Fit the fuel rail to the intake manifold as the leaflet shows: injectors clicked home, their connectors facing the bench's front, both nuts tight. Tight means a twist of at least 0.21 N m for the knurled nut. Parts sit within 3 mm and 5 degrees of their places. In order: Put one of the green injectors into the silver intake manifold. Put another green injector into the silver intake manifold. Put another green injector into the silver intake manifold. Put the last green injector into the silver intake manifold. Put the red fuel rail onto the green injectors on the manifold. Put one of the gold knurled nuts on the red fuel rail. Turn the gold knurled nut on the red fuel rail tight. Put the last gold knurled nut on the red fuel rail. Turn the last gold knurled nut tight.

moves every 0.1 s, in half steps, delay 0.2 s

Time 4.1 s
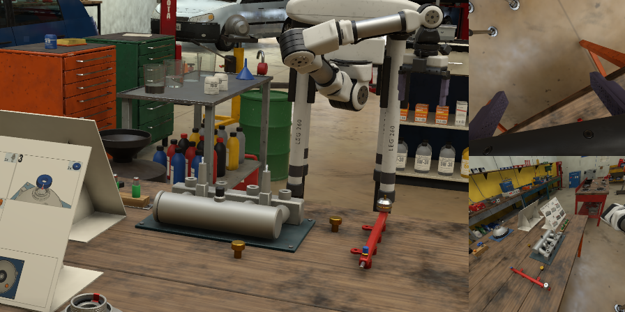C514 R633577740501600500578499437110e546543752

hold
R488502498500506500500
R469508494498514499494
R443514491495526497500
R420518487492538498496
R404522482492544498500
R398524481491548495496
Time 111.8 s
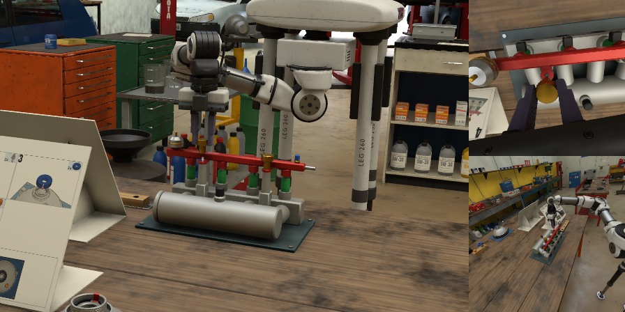C514 R486596670500600500599500485027e472559756

R500510500500482500500
R500512500500492500500
R500514500
R500512500
R498510499500500500500
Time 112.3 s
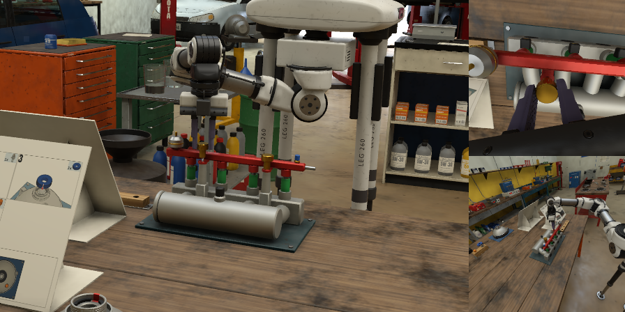C514 R486599670500600501600500502027e471561756

hold
hold
R498504499500546500500
R499504497499592502500
R499504497499610502500
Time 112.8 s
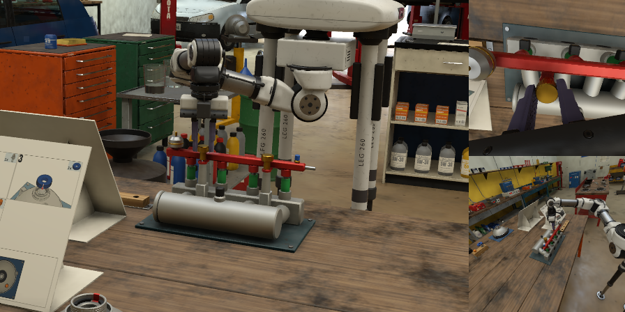C514 R486600670500600501599500489027e471561756

R500504500499612502500
R500504500501614503500
R500506500501614503500
R501506498501612503500
R501506498502612501500
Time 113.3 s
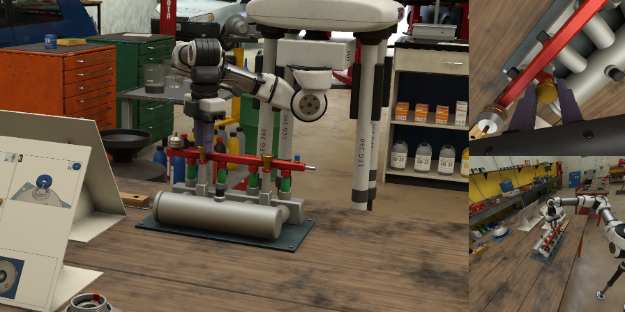C514 R487600670500600501542501409027e473554758

R501506498502612501500e508480502
R501506498502612501500e503492499
R501506498502612501500e503494499
R501506498502614501500e499504497
R501506498502614501500
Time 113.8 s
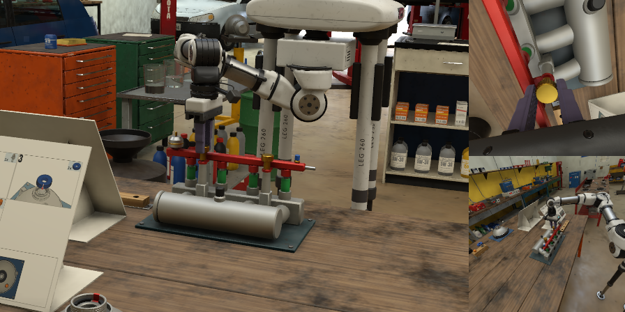C514 R486600670500600501445501417027e475549759

R501506498502612501500e498506496
R501506498502612501500e498506496
R501504498502612501500e498508496
R501506498501612503500e499504497
R501506498501612503500
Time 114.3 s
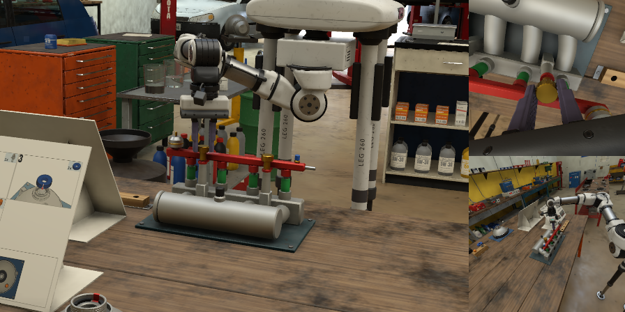C514 R486600670500600501400500505027e474550758

R501506498499614502500e500500500
R501506498499614502500e498502499
R501504498501612503500e499502497
R501504498501612503500e499504497
R501504498501612503500e501500498
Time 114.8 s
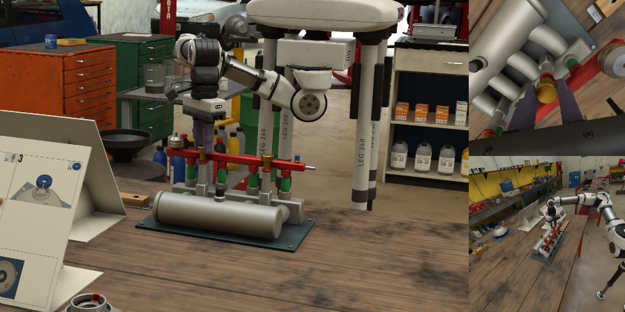C514 R486600670500600501454499589027e474549759

R501504498502612501500e499504497
R501504498502612501500
R501506498502612501500e505486498
R501504498502614501500e499502497
R499506497502606501510
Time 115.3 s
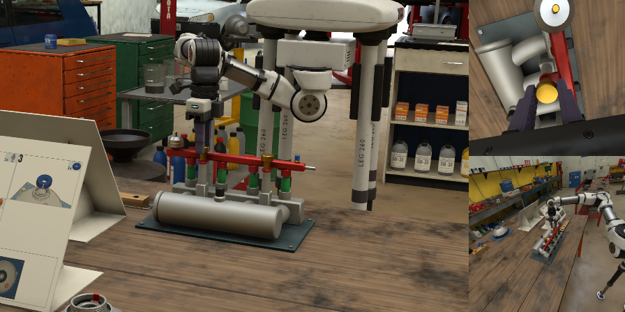C514 R486600670500600501552499586027e475548759

R499506497502566501500
R499506497500526500500
hold
R500498500500494500500
R502498501500454500500
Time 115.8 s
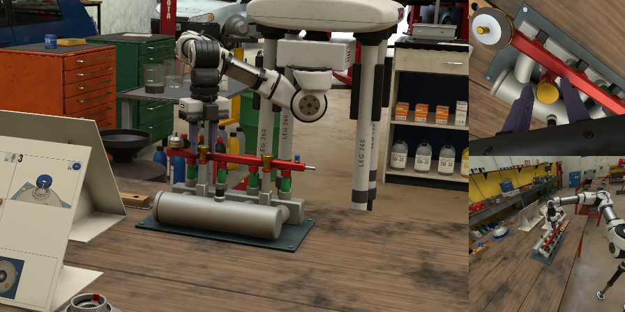C514 R486601670500600501587499549037e475547759

R500500500500412500500e487532495
R500500500501392498500
R500500500501390498500
R500500500500388500500
R500498500500388500500
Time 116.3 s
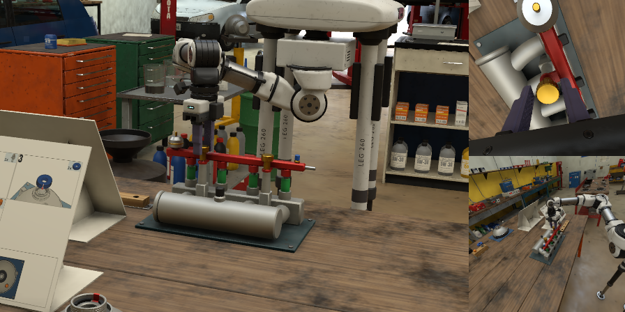C514 R486601670500600501540499592037e473553758

R500500500500388500500
R500500500499390497500e498510496
R500500500501390498500e501498498
R500500500500390500500
R500500500498388499500e500500500
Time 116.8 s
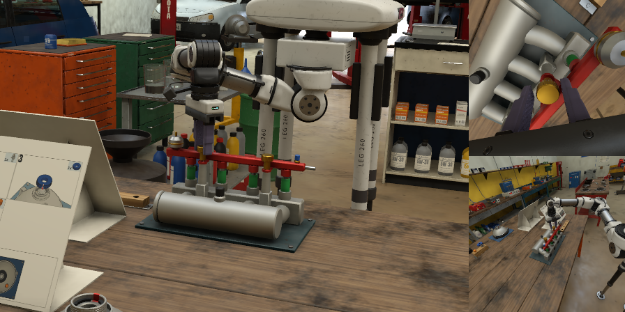C514 R486600670500600501434499575037e472558757

R500500500499388497500e502492505
R500498500501388498500
R500500500500388500500e500500500
R500502500500390500500e501496503
R501500503501390498500
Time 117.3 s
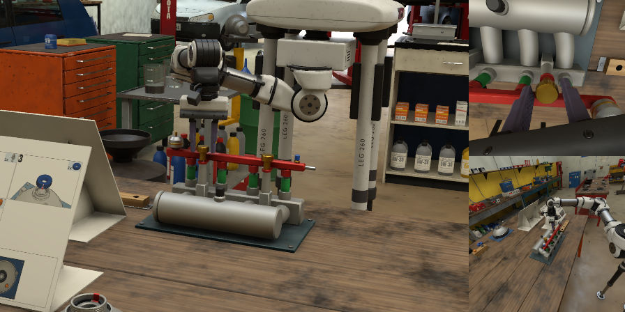C514 R486600670500600501402500481037e472558757

R500498500501388498500e500502500
R500500500499388497500e502490504
R500500500498390499500
R500500500500390500500e499502497
R500500500501388498500e501496498
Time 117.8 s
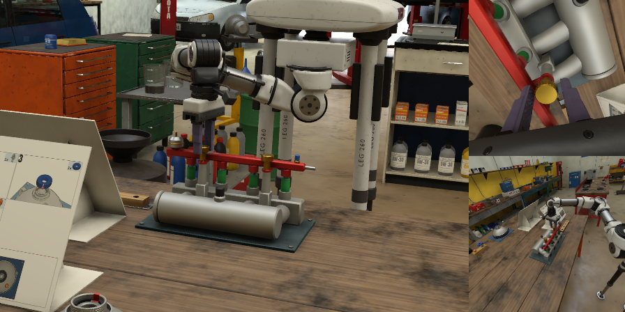C514 R487600670500600501466501406037e472559757

R500500500501388498500
R500500500500388500500e500500500
R500500500500388500500e503492499
R500500500501390498500
R500500500501390498500
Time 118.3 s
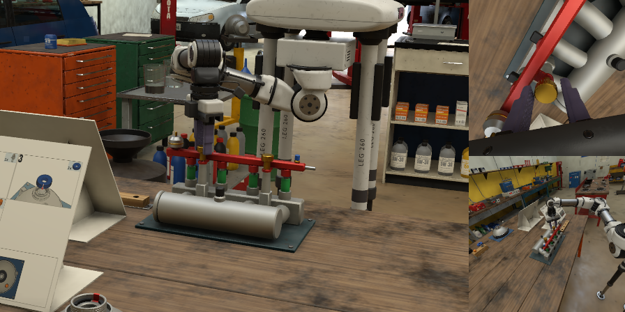C514 R487600670499600501564501423037e472558757

R500500500501388498500
R500500500500396500500
R500500500500436500500
R500500500500476500500
hold
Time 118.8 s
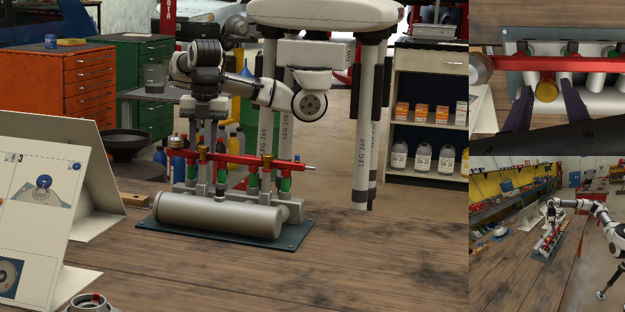C514 R487600670500600501600500502037e470564755

R500500500500500500463
hold
hold
hold
hold
hold
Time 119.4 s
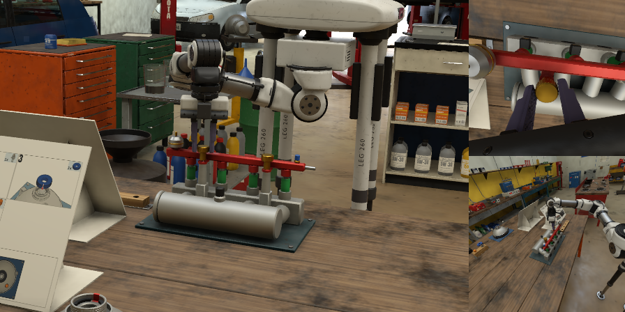C514 R487600670500600501600500504027e470564755

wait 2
R500500500500546500500e503484502
R500500500500592500500
R500500500500610500500
R500500500499610502500
R500502500499612502500
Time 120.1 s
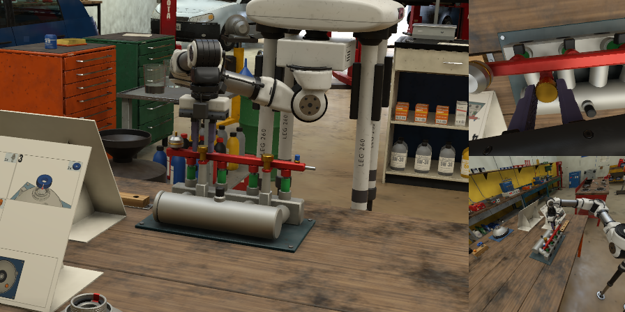C514 R486600670500600501592500461027e471560756

R501502498501612503500
R501502498502612501500
R501502498502612501500
R501502498501610503500
R501502498501610503500
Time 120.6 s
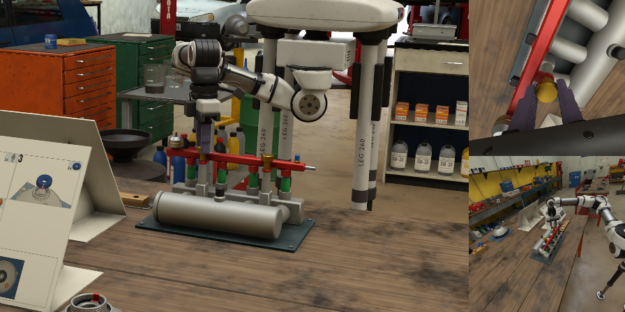C514 R486600670500600501513501401027e473553758

R501502498502612501500e503492499
R501502498500612500500
R502502497499610502500e498506496
R502502497501610503500e499504497
R502502497499612502500e503496499
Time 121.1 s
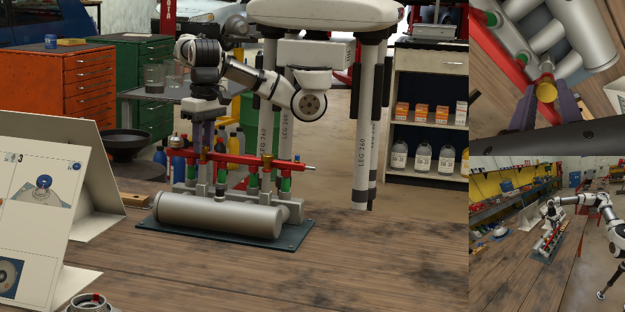C514 R486600670500600501422501438027e474550759

R502502497499612502500e500502500
R500502496499610502500
R500502496501610503500e498504495
R499502497501612503500e498506496
R499502497501612503500e498504499
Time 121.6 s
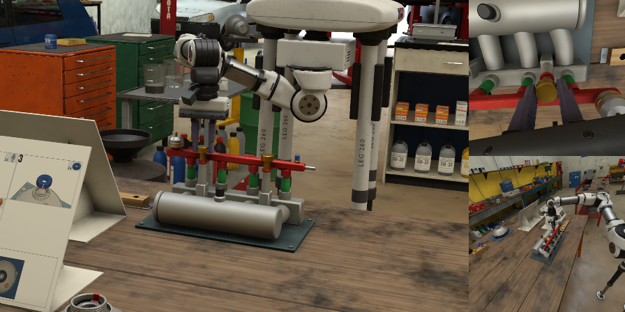C514 R486600670501600501406500535027e475549759

R499502497501612503500e501500498
R499502497501610503500e502496497
R499502497501610503500e499502497
R499502497502612504500e502494497
R499502497502612504500e502498497
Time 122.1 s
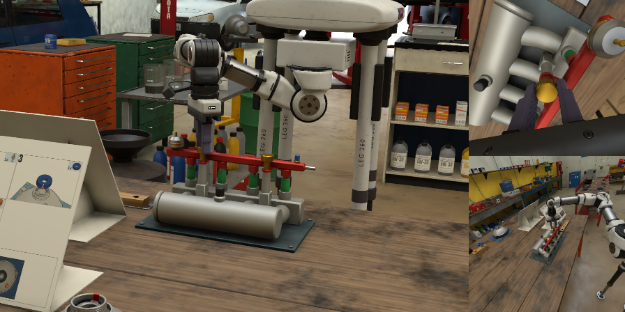C514 R487600670501600501483500598027e474550759

R499502497501612503500e500500496
R499502497502612501500
R501502498502604501510
R500502500502564501500
R500502500500524500500
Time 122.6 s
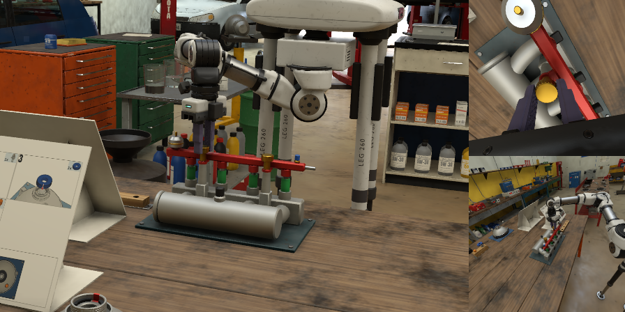C514 R486600670500600501576499565027e476546759

hold
R500500500500492500500
R500498500500452500500
R500500500500412500500e487532495
R498500499500392500500
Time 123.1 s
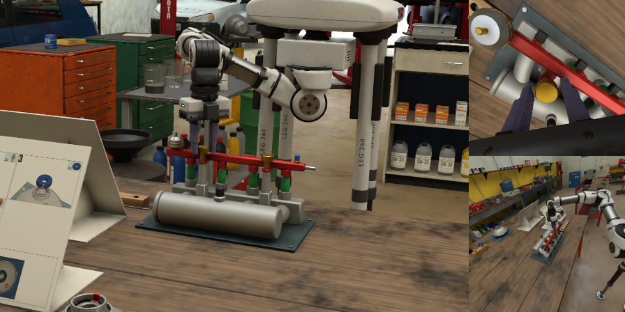C514 R487601670500600501584499554037e476546759

R500500500500388500500
R500500500500388500500
R500500500501390498500
R500500500501390498500
R500500500500388500500
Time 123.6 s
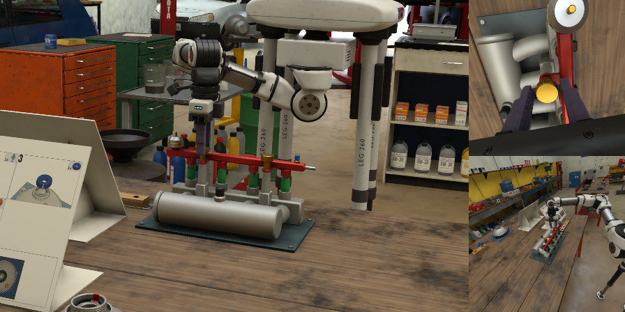C514 R487601670500600501500499600037e472555757

R500500500500388500500e497512498
R500500500501390498500e500500500
R500500500501390498500
R500500500498388499500e500500504
R500500500498388499500e502494501
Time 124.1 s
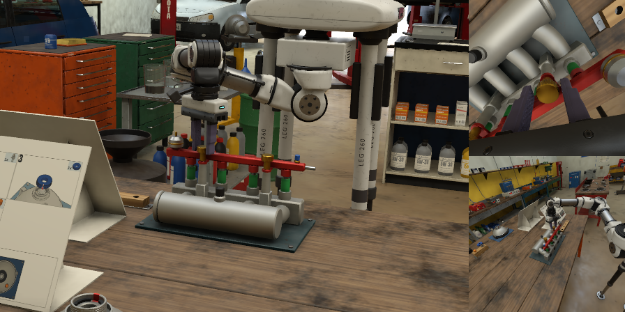C514 R487600670500600502414499551037e472559756

R499500502501388498500
R500500500501388498500e500500500
R498502499501390498500e502490504
R500500500500390500500
R500500500498388499500e500500500
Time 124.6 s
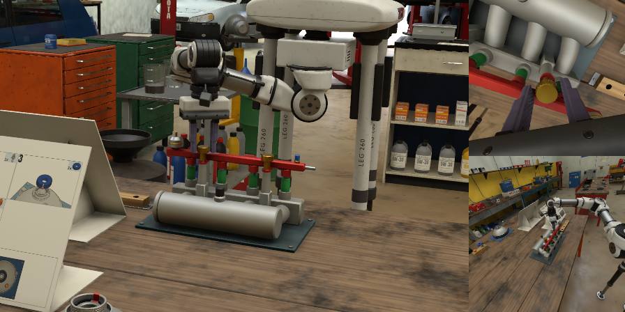C514 R486601670500600501408501461037e472559757

R500500500499388497500e501496503
R500498500501390498500
R500500500500390500500e500500500
R500502500500388500500e502492501
R500500500501388498500
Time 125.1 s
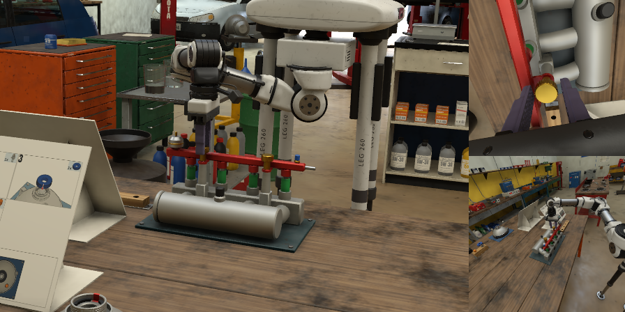C514 R486600670500600501496501400037e472559757

R500500500501388498500e500502496
R500500500501390498500e502492504
R500498500500390500500
R500500500500388500500
R500502500501396498500
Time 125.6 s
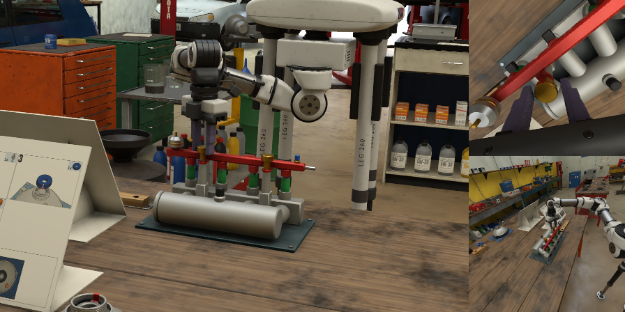C514 R486600670500600501584501446037e472559757

R500500500501434498500
hold
hold
R500500500500500500463
hold
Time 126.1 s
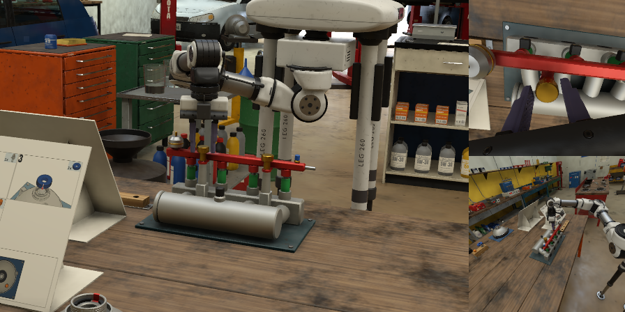C514 R486600670500600501600500503037e471563756

hold
hold
hold
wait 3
R500500500500546500500
R500500500499592502500
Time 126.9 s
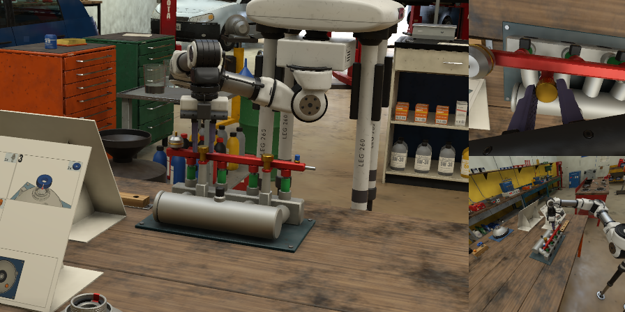C514 R487600670500600501600500504027e471563756

R500500500499610502500
R500500500499612502500
R500502500501612503500e509464508
R500502500501610503500
R501502498501610503500
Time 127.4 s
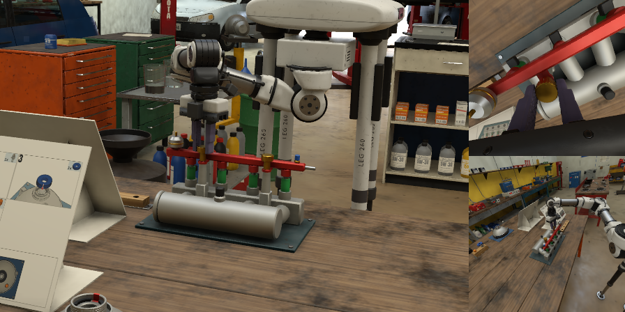C514 R486600670500600501569500427027e472556758

R501502498502612501500
R501502498502612501500
R501502498502612501500e504494498
R501502498502612501500
R501502498502610501500e497508494
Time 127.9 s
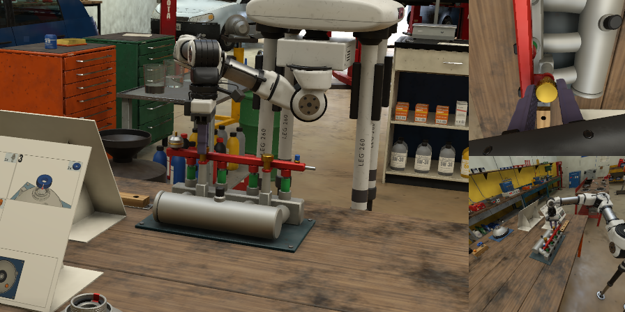C514 R486600670500600500472501404027e474550759

R501502498502610501500e498504495
R502502497502612501500e502496497
R502502497502612501500e500502496
R502502497501610503500
R500502496499610502500e498506496
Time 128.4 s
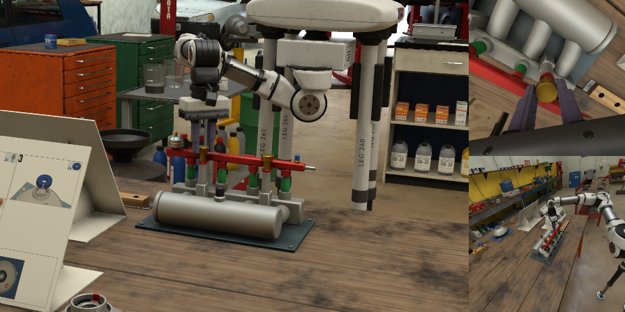C514 R486600670500600501403501475027e474550759

R499502497499612502500e497506501
R499502497501612503500e499504497
R499502497501612503500e499502497
R499502497501612503500e501498498
R499502497501610503500e500502496
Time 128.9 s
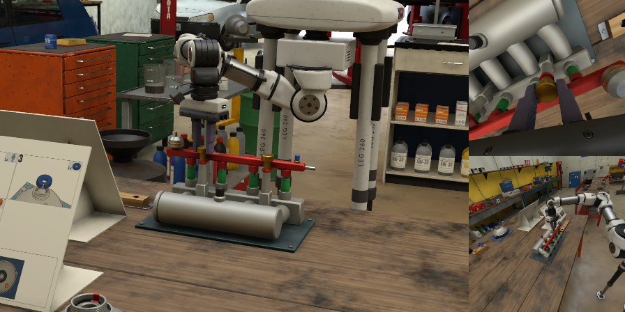C514 R487601670501600501429500570027e474550759

R499502497502610504500e502496497
R499502497502612504500e500498496
R499502497501612503500e501498494
R499502497502612501500
R499502497502612501500e507484499
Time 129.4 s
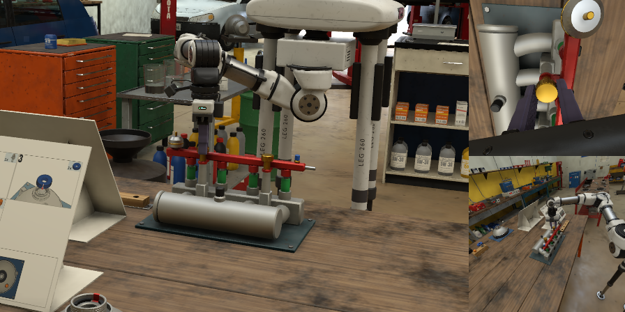C514 R487601670500600501514499599027e474550759

R498502499502604501510e499502497
R500502500502564501500
R500502500502524501500
hold
hold
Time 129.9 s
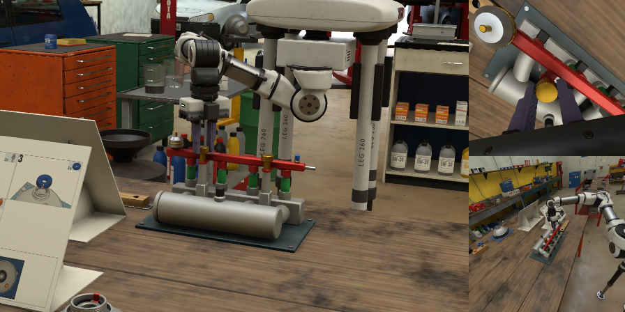C514 R486601670500600501586499551027e475548759

hold
R500498500500492500500
R500498500500454500500
R500500500500412500500
R500502500500392500500e487538495
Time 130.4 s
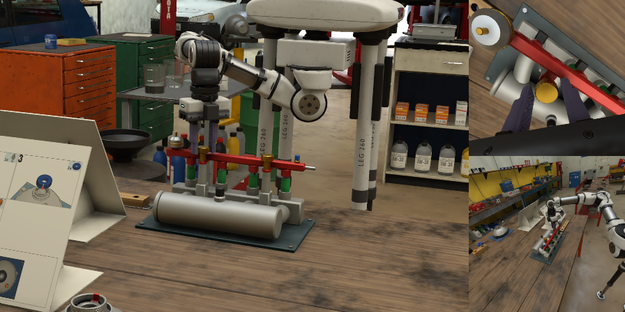C514 R486601670500600501584499554037e475549759

R500500500499388497500
R498500499501388498500
R498500499500390500500
R500500500500390500500
R500500500501388498500e499502502
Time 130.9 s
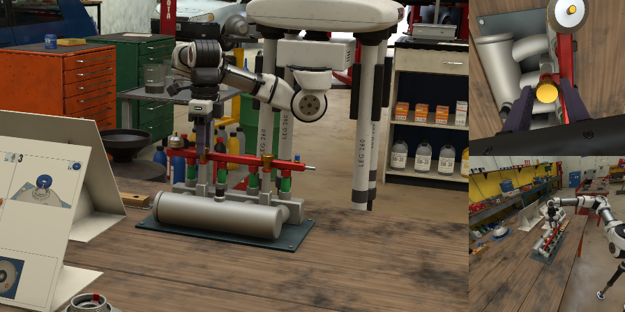C514 R486601670500600501500499600037e472558757

R500500500501388498500
R500500500500390500500e498506499
R500502500498388499500e501494503
R500500500499388497500
R499498502501390498500e498508499
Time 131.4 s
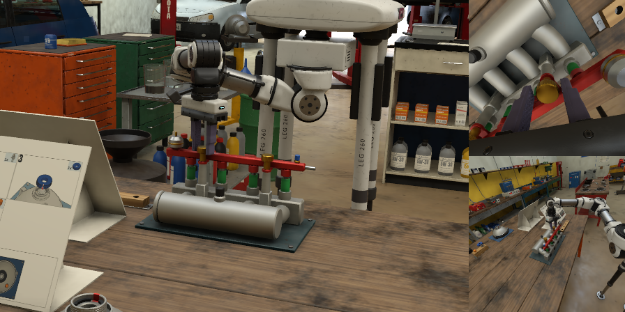C514 R486601670499600501414499551037e472558757

R500500500501390498500e502494501
R501500498500388500500e502494501
R500500500500388500500
R500502500501388498500e501496503
R500500500499390497500
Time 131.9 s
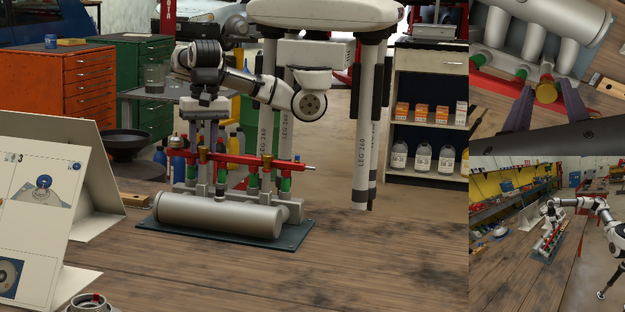C514 R486601670499600501412500452037e471560756

R500498500499390497500
R500500500501388498500e500500500
R500502500500388500500e503486502
R500500500500388500500
R500500500501390498500e500502500
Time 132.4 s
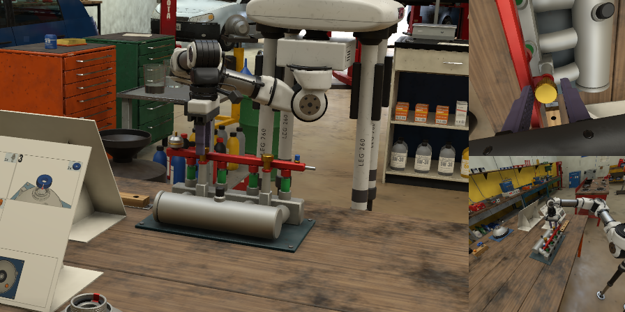C514 R486601670500600501497501400037e472559757

R500500500501390498500e503492499
R500498500500388500500
R500500500500388500500
R500502500501388498500
R500500500501396498500
